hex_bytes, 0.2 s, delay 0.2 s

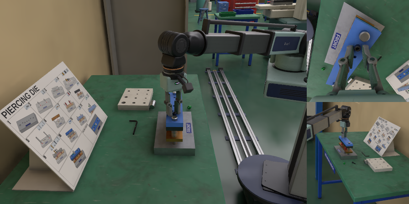R 51 410 718, 0 100 0, -90 0 -43, 19. Base. Camera 556, -2 46 89, 100 4 0

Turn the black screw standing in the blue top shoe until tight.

8008048008018027A6CE3800800800
